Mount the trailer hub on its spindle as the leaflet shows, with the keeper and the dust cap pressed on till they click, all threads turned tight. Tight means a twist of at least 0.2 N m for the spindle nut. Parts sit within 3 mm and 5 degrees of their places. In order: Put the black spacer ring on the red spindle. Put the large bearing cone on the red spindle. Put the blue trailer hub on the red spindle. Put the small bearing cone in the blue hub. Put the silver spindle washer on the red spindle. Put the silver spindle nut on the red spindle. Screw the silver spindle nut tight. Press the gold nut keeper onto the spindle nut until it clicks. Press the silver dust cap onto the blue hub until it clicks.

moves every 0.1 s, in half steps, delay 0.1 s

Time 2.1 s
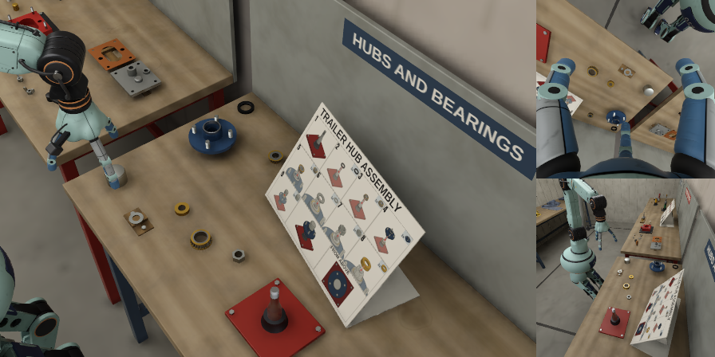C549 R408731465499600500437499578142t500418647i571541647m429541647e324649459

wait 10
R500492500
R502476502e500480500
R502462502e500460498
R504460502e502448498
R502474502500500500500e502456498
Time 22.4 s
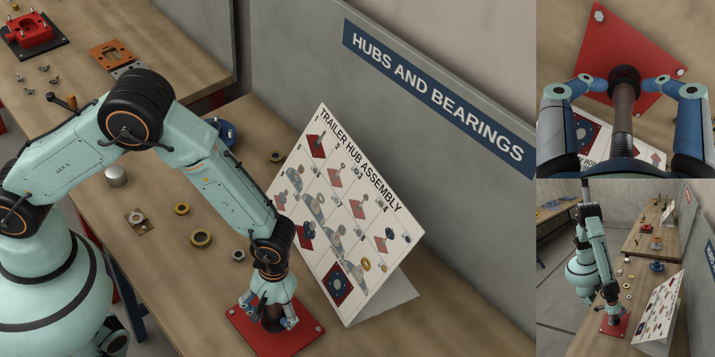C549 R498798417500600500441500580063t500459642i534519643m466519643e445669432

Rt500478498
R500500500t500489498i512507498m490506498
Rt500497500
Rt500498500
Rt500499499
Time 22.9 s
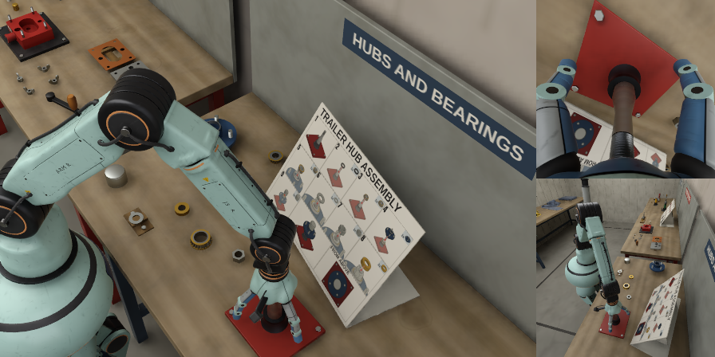C549 R498798417500600500441500580142t500419647i570540647m430541647e445669432

hold
R500478500t500512500i490494500m510494500
R500442500
R486422494t500511500i491495499m509495499
R464424481t500506499i492495499m508495499
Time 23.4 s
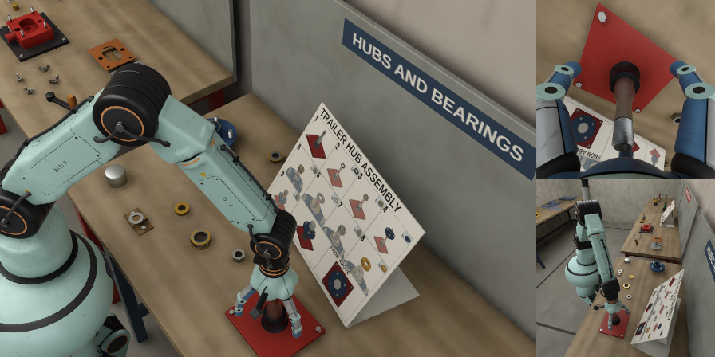C549 R498792417500600500441500580127t500429647i562536648m438536647e442665433

R440440485t500505499i491495499m509495499
R420458502t500505500i490494500m510494500
R413478530t500506500i489494500m511494500
R419496556t500507500i489494500m511494500
R432512575t500508500i495498500m505498500
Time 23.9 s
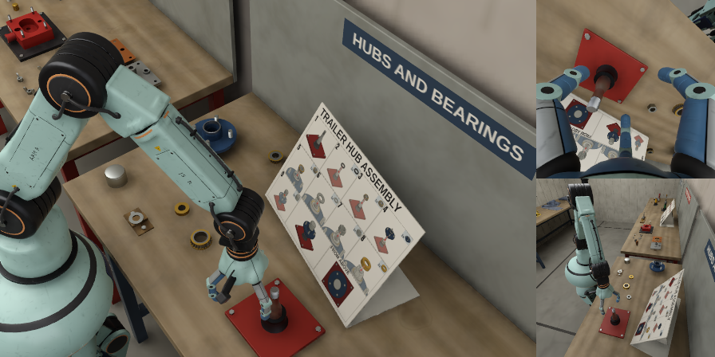C549 R481778417501600500441501581100t500438647i549528647m451528647e425652436

R442520583t500508500i496498500m505497500
R450526587t500508500i497498500
R456530587t500497500i498499500m502499500
R460534591t500507499i487492498m513493498
R464536591504500500500t500505500i499500500m501500500
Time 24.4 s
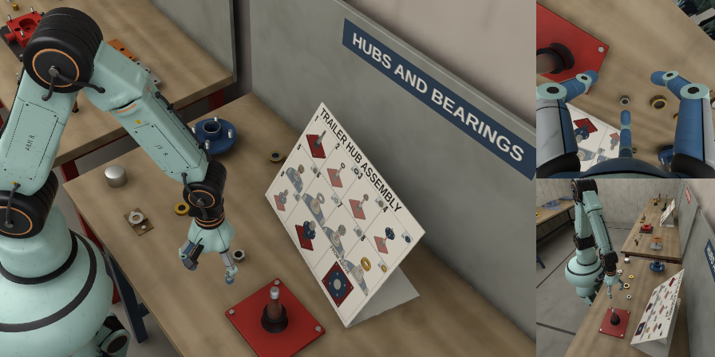C549 R466784439500600499441501580082t500448647i541524646m459524646e418648445

R466540589t500505500
R470542587t500501500m494503501
R474544585i503501500
R478542576
R485538556
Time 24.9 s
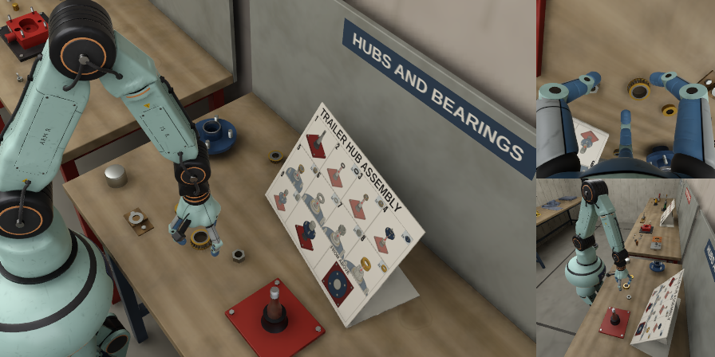C549 R457795463500600499441501580077t500453646i540524646m460523647e423652457

R491532536
R496522520
R498510508
hold
hold
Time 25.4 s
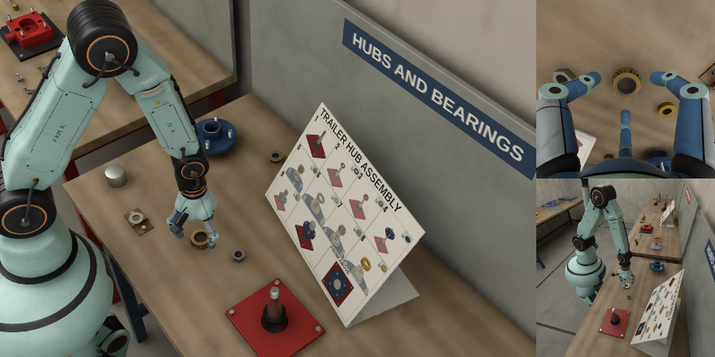C549 R455802472500600500441500580078t500453646i541523646m459524647e428657464

hold
R500512500t500505500i496498500m504497500
R498526500
R498528500t500505500i496498500m504498500
R498522500t500505500i496498500m505498500
